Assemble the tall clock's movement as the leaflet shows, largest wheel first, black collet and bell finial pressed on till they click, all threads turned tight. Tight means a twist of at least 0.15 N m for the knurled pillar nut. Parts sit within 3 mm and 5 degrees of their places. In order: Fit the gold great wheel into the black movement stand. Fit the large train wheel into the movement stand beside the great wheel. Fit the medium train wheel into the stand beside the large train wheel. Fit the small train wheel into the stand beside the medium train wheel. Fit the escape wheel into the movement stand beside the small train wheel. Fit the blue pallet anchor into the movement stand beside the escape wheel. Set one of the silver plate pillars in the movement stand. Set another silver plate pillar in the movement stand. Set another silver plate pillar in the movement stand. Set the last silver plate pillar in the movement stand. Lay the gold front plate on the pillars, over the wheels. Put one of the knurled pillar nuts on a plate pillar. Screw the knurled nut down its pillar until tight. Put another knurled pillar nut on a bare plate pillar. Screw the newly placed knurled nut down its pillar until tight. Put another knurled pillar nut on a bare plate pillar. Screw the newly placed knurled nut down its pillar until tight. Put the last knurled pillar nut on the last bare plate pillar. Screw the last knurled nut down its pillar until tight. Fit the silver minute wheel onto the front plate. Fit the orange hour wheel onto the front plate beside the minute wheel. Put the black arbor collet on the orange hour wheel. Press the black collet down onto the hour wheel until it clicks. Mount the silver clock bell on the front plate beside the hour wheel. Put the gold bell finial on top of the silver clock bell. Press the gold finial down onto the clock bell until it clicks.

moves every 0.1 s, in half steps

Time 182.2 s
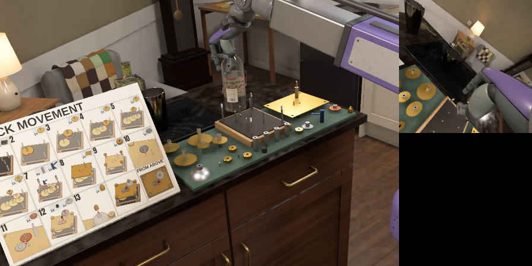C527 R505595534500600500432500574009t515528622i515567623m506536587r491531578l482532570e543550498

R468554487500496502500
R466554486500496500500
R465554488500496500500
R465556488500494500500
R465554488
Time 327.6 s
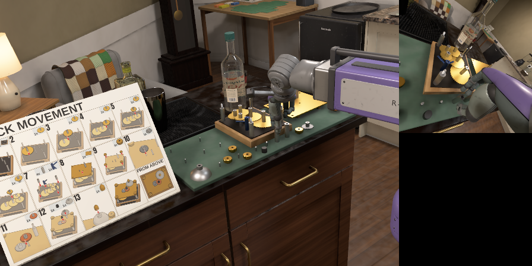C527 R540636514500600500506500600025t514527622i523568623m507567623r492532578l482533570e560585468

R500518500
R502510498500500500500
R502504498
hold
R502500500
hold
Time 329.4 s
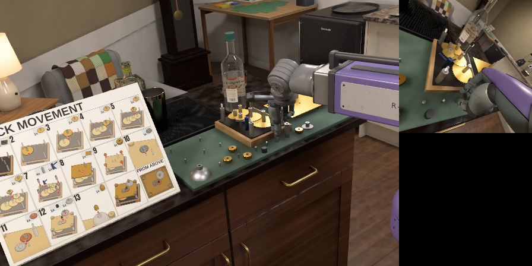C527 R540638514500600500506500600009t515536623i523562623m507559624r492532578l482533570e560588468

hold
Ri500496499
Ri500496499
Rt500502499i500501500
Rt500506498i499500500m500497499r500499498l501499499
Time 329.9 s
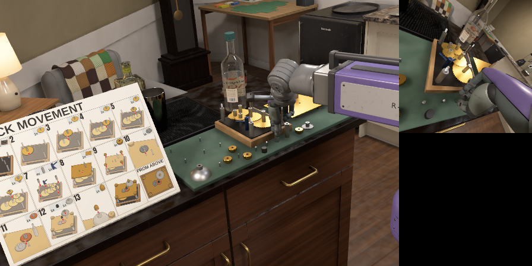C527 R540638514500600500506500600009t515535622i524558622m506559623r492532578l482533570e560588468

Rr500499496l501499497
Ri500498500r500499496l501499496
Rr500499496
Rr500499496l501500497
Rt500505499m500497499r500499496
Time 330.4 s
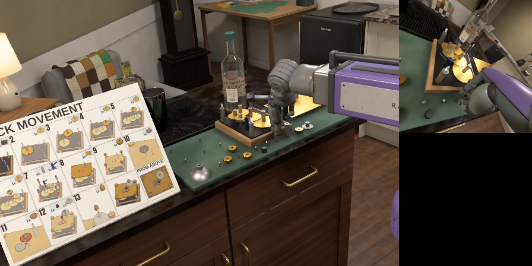C527 R540638514500600500506500600007t515537622i524559622m506558623r492530573l482531565e560588468

Ri500498500r500499496l501500498
R502494498i499497499l501500498
R502478498t500506498m500496498r500500497
R502458500
R504446503500496500500r500500497
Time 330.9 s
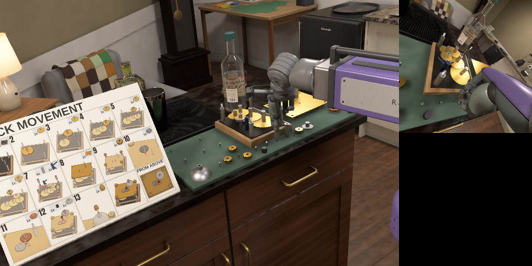C527 R540633514500600500505500600006t515538622i523559622m506558622r492529569l483531562e560585468

R505440507500490500500l501500499
R511436518500480500500t500507498
R515432529500470500500r499500498
R518438537500462500500m500496499r499500498
R518450537500460500500t500507497i500496499r499500497l501500500
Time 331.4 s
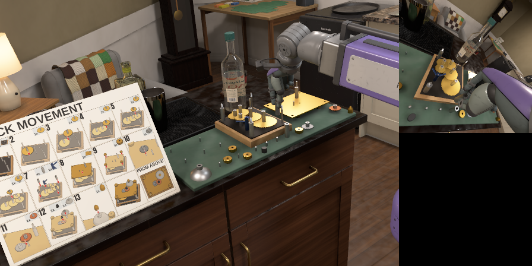C527 R543617521501600500478501598006t515538622i523559622m506558623r492529567l483531560e567570475

R518468537502460502500l501500499
R518482535502462502500
R517492533500464502500m500495498
R515498529500468500500
R513502520500476500500
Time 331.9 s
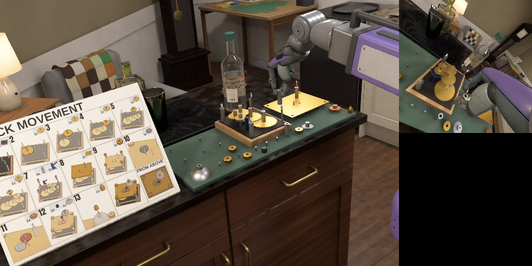C527 R546615529500600500453500588005t515538622i524558622m506558623r492529566l483531559e575569484

R510502514500486500500
R507502509500492502500
R507500507
R506500503
hold
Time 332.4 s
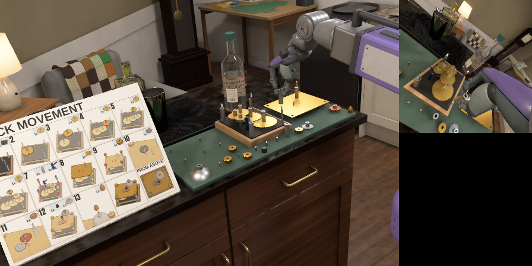C527 R547616531500600500448500585005t515538622i524558622m506558623r492529566l483531559e577569487

R502500498
hold
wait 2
R503498496505500495500
R503500494510498491500
R503506496
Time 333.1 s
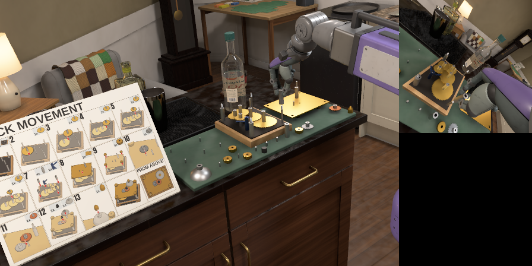C527 R547616530503600504448499585005t515538622i524558622m506558623r492529566l483531559e576570485

R504512499
R502512500
R502508498
R502504498
hold
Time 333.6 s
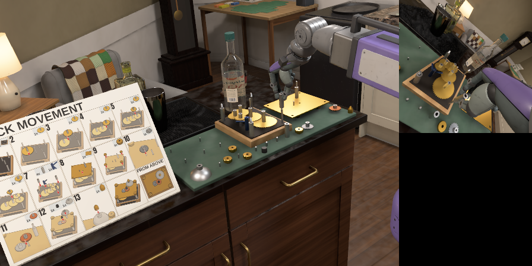C527 R547619530504600504447499585005t515538622i524558622m506558623r492529566l483531559e576572485

hold
hold
hold
R502516500
R502532498
R504544499t501507498r500501498
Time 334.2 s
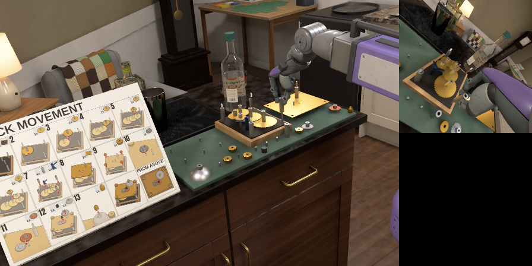C527 R547623530504600504447499585005t515538622i524558622m506558623r492529566l483531559e576575485

R504546499
R502544500
R502536500
R502522498
hold
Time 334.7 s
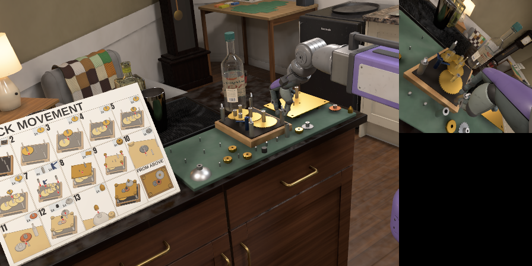C527 R547632530504600504447499585005t516538622i524558622m506558623r492530566l483531559e576583485

hold
hold
R502498498t500505498i499498499m500496498
Rt500502500i500499500m500499500r500500499l501500500
Rt500499500i500501500m500501500r500500501l500500501
Rr499500500l500500501
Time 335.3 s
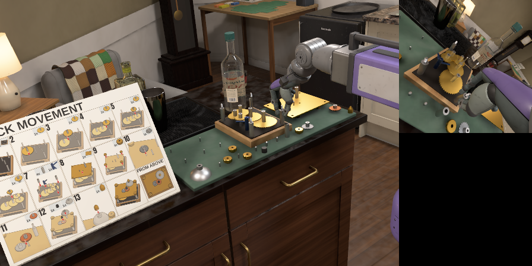C527 R547632530504600504447499585008t516537622i524559622m506559623r492529566l482531559e576583485

Rt500499500i500501500m500501500r500500499l501500500
Rt500499500i500501500m500501500r500500499l501500500
Rt500497500i500503500m500503500
Rt500492500i500508501m500508500r500500503l500500502
R504496501i500508501r499501507l499501505
Rm500504500r499501507l500501507
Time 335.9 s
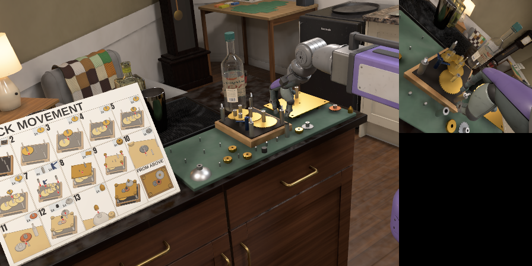C527 R547632530504600504447499585023t516529622i524568623m506567623r492530571l482531562e576583485

Rr499501507l500501507
Ri499500500l500500503
Ri500499500r500501503l500501502
Ri500498500r500501502l500501502
Rl500501504
hold
Rl500500501
R502488498500504500500l500500501
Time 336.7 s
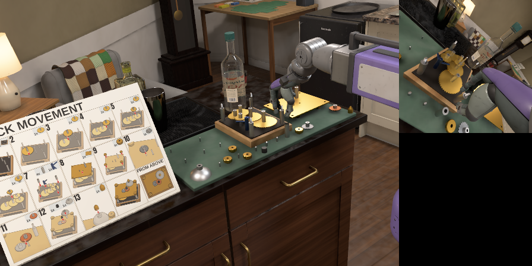C527 R547632530504600504447499585024t515528622i524567623m506567623r491532578l482533570e576583485

R502468498500508500500
R503450496500516500500i500501500
R504444490500526502500
R502454486500534502500
R502474488500538500500
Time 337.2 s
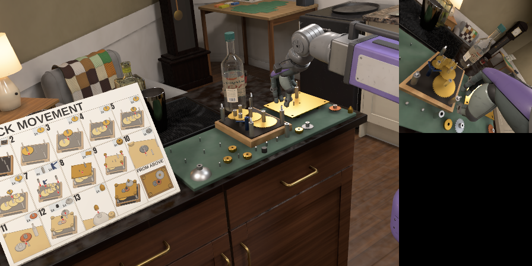C527 R547622529503600503463499593024t515528622i524568623m506567623r491532578l481532570e573575482

R501488492500538500500
R501494492500540500500
R504496490500540502500
R504496488500540502500
R504496488500540500500
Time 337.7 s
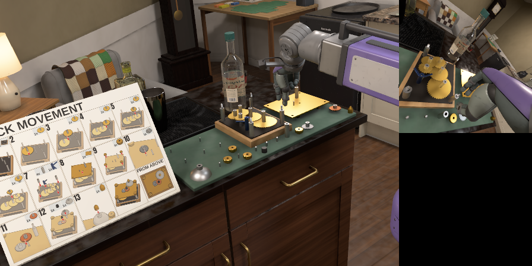C527 R548620527503600502497499600024t515528622i524568623m506567623r491532578l481532570e566573478

R502496488500540500500
R504498488500540500500
R504500488500540502500
R504502488500540502500
R504502488500540502500
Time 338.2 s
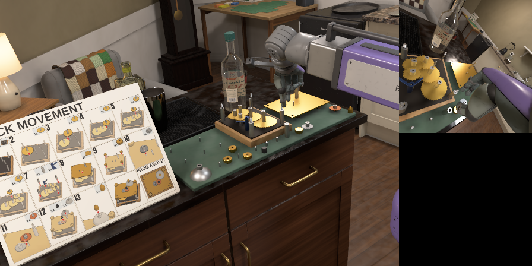C527 R548620524502600501532499595024t515528622i524568623m506567623r491532578l481532570e558573477

R504502490500540500500
R504504490500540500500
R501506492500538500500
R501508492500540502500
R504514490500538502500
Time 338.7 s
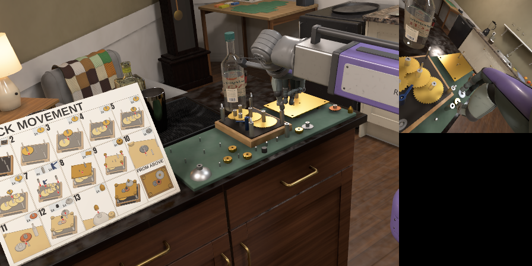C527 R548622521501600501562499578024t516528622i524568623m506567623r491532578l481532570e551574479

R504528488500536500500
R504536488498528500500
R503534492498518500500
R503524496500510502500
R502514498500506500500
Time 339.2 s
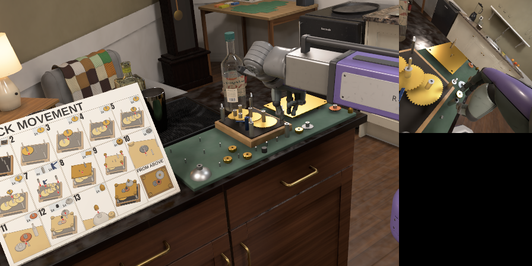C527 R548629519500600500578500563024t515528622i524568623m506567623r491532578l481532570e547580481

R502506500
R502502500
hold
R502500498
hold
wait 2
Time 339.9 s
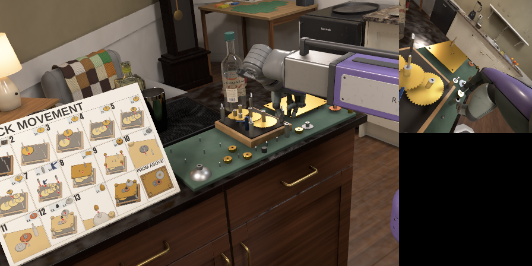C527 R548631519501600500578499562024t516528622i524568623m506567623r491532578l481532570e546582481

R498514500500502502500
R494528499
R496532499
R500526498
R502516498
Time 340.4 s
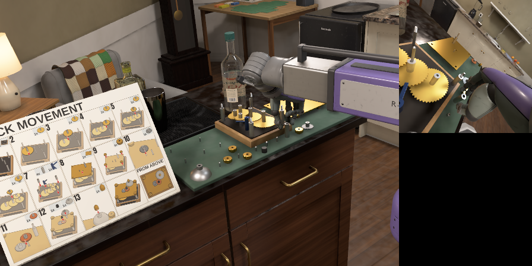C527 R547636519500600500579500561024t516528622i524568623m506567623r491532578l481532570e545586481

R502510500
R502504500
hold
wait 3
Rt499504500i500496500m500495500
R502500498t500506500i500495500m500494500
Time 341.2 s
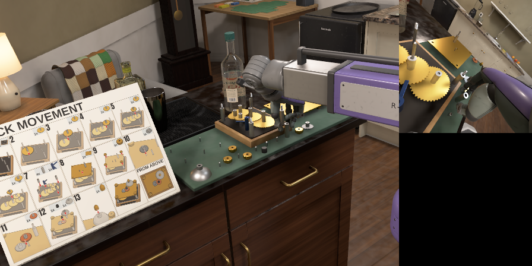C527 R547638519500600500579500561022t515529622i524567623m506566623r491532578l481532570e545588482

Ri500494500m500494500
Rt500505500i500494499m500494500
Rt500504500i500495499m500494500
Rt500504500i500495499m500500499
Ri500499500
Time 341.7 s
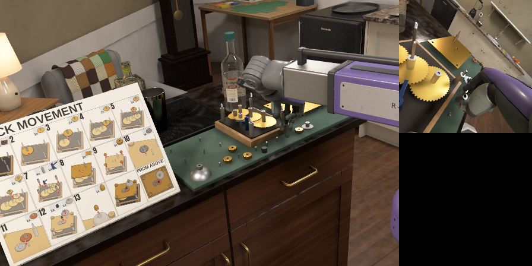C527 R547638519500600500579500561008t515536623i524559622m506559624r491532578l481532570e545588481

Rt500504498i499499500m500495498r500499499l501500500
Rt500505497m500493498r500499496l501499497
Rt500505498i499497500l501499496
Rr500499496l501499496
Rm499496499r500499496l501499496
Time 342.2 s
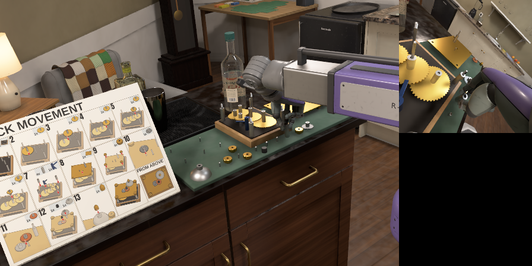C527 R547638519500600500579500561007t515537622i523558622m507558623r491531575l482531566e545588481

Rr500499496l501500497
hold
Rr500500496l501500499
R502498500
R506494501
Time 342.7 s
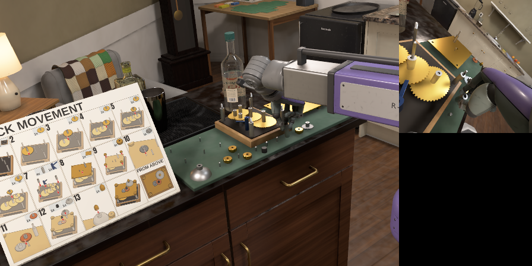C527 R547638520500600500579500561006t515537622i523558622m506557623r492530570l483531562e545588481

R508490501
R506476501
R504462501
R502448500
R502438500
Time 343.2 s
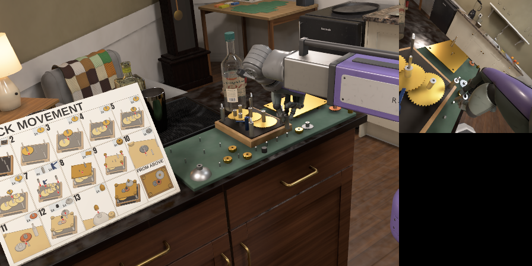C527 R548630520500600500579500561006t515537622i523558622m506557623r492530570l483531562e546582482

R499426504500498500500
R496418512500496500500
R487434530500486500500
R480458549500474500500t499506498r500500498l501500500
R471482568500466500500t499507497i500497499r500500497l501500499
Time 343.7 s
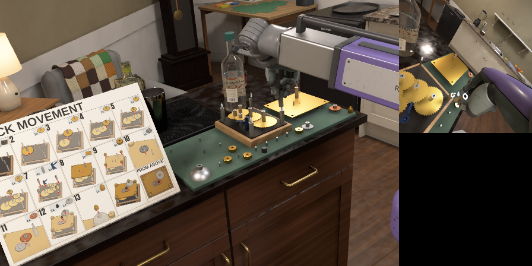C527 R544615527500600499571500571006t515537622i523558622m506557623r492530570l483531562e545569486

R465492577502462500500m500496498r500500496l501500498
R460496585502460500500
R459498587502460502500m500495498r500500496
R461498589502460502500l501500500
R462498585502460502500
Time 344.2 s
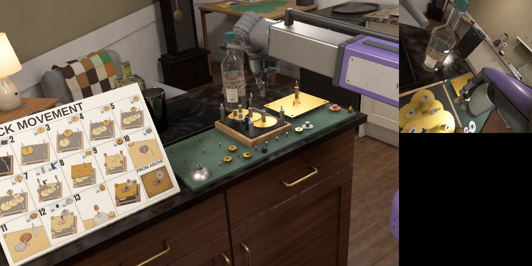C527 R534615549501600499543500590005t515537621i524558622m506557623r492529566l483530559e541568501

R466500573502462502500
R472502560502466502500
R481502541502478500500
R490502527
R495502515502498502500
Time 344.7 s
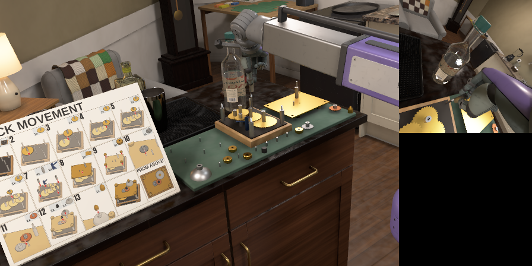C527 R528615561501600500524500597005t515537621i524558622m506557623r492529566l483530559e540568513

R499500508502498502500
hold
hold
R502500498
hold
hold
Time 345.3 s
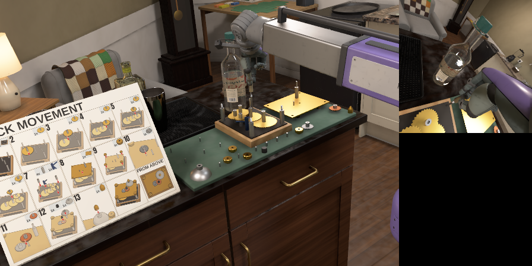C527 R528616562500600500523500597005t515537621i524558622m506557623r492529566l483530559e540569514

hold
R498498498501500496500
R496500497501500494500
R496504497
R500510498500500498500
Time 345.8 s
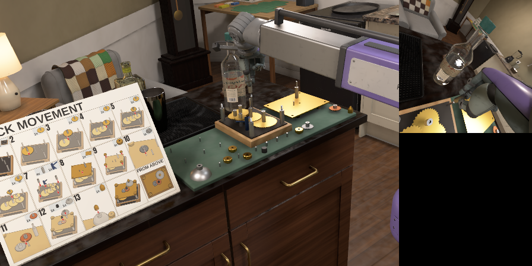C527 R527617562503600500523499597005t515537621i524558622m506557623r492529566l483530559e538569514

R502510498
R502506498
R504504499
hold
Rt501506498i499497499l500501500
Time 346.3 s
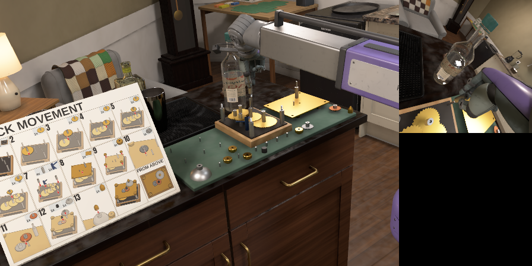C527 R527618562503600501523499597005t514538621i524558622m506557623r492529566l483530559e538571514

R502502498
hold
hold
hold
R504494501
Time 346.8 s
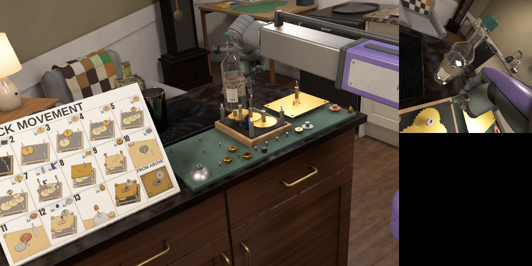C527 R527618562503600501523499597005t515537621i524558622m506557623r492530566l483531558e538571514

R504486501
R502484498
R502486498t501504499i499497500m500497499r499500500l501500502
R502490498r499500501l501500503
Rt500504499
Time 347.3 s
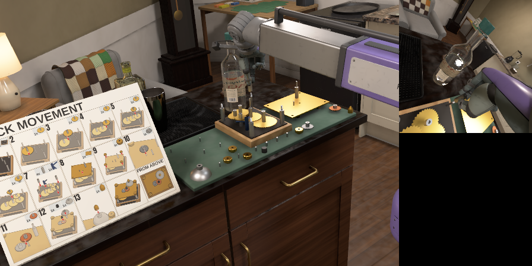C527 R527616562503600500523499597006t515537622i523558622m506557623r492530567l483531560e538569514

Rr500500501l501500503
R502496498
hold
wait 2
R506500499498500502500
R508502499497500504500
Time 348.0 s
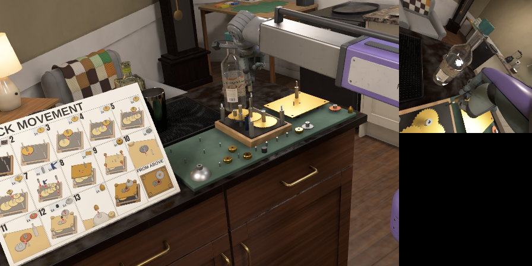C527 R527616562503600500523499597006t515536622i523558622m506556623r492530569l483531561e538568514

R508502501
R506500499500500502500
hold
R502498498
hold
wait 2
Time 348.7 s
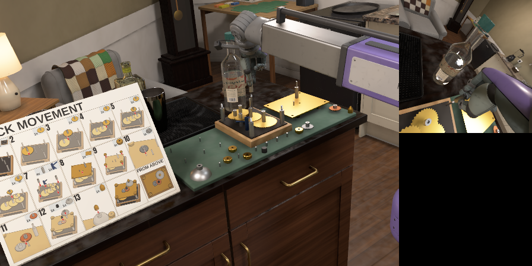C527 R528616562501600499523501597006t515536622i523558622m506556623r492530569l483531561e539569515

R502498498498500502500
R502500500
R504506501
R504512499
R502510498
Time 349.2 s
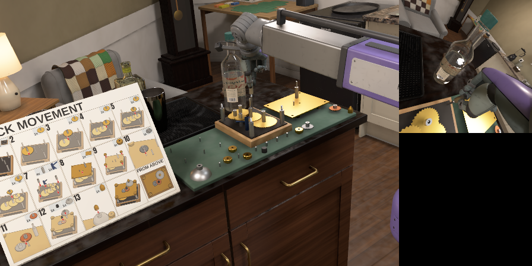C527 R528619562501600498523502597006t515536622i523558622m506556623r492530569l483531561e540570515

R502506498
R502502498
hold
R502498498
hold
R502498498
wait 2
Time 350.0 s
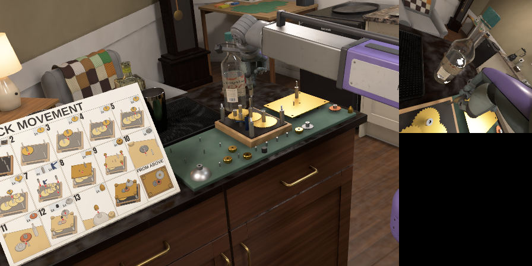C527 R528620562501600498523502597006t515536622i523558622m506556623r492530569l483531561e540571515

R502514498
R502532498
R502544498
R502548498
R502542498t499505498m501499499
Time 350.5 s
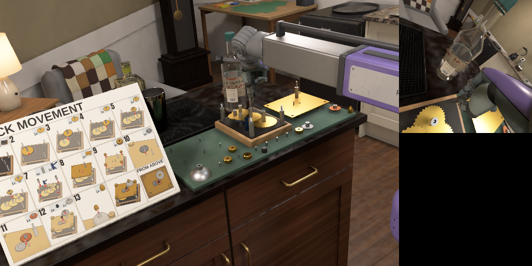C527 R527629562501600498524502597006t515536622i523557622m506556623r492530569l483531561e540578515

R503536496
R502520498
hold
hold
hold
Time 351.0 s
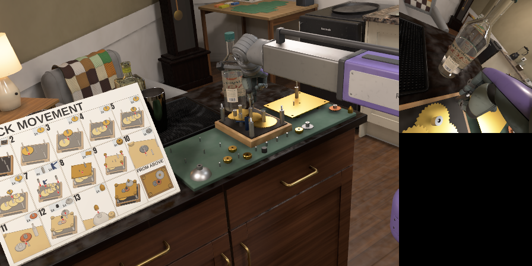C527 R527633562501600498523502597006t514536622i523557622m507557623r492530569l483531561e540583515

Rt500503499i500499500m500499500r500500499l500500501
Rt500501500i500501500m500501500r500500501l500500501
Rt500499500r499500500l501500500
Rr500500499l501500500
R502496498t500499500i500501500m500501500r500500499
Rt500499500
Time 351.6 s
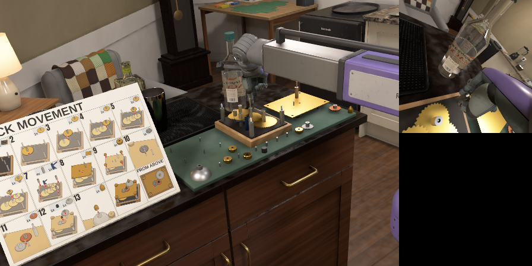C527 R528633562501600498524502597009t514535622i523559622m507559623r492530569l483531561e540583515

Rt500495500i500505501m500505500r500500501l500500501
Rt501495500i500505501m500506500r500501503l500500504
Rt501497500m500504500l500500505
Rr499501503l500500505
Ri500501500r499501503
